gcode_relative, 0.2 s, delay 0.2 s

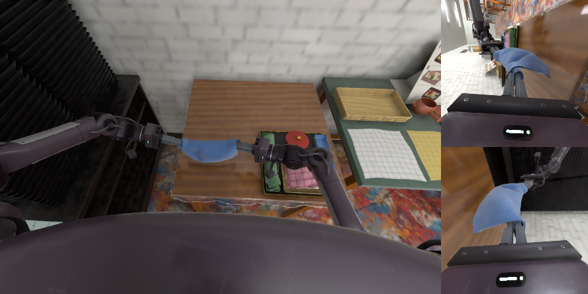R 463 -42 848, 30 93 -22, 6 21 98, 5. L 467 186 849, 0 -94 -34, 3 33 -94, 3. Base. Head 3 60. Camera 121 5 1433, 50 2 -87, 5 -100 0

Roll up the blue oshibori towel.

T1 G91 G1 X0.9 Y0.7 Z-7.5 A0.0 B7.3 C-1.8 S5.4
T2 G91 G1 X1.1 Y0.6 Z-6.8 A0.8 B7.1 C2.6 S3.6
